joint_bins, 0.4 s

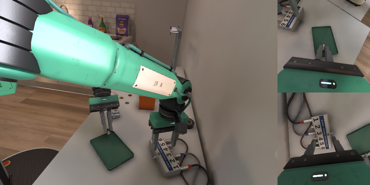R joints -35 111 11 93 107 -64 -64, 510 -600 57, 0 0 -100, -95 31 0, 58. L joints 70 -20 -89 73 80 -46 165, 383 -428 51, -17 -71 -69, -97 24 0, 10. Torso joints 555. Camera 199 -855 443, 53 72 -46, 82 -56 7

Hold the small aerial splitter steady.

153 124 118 155 121 132 188 112 131 165 139 155 150 116 99 0 129
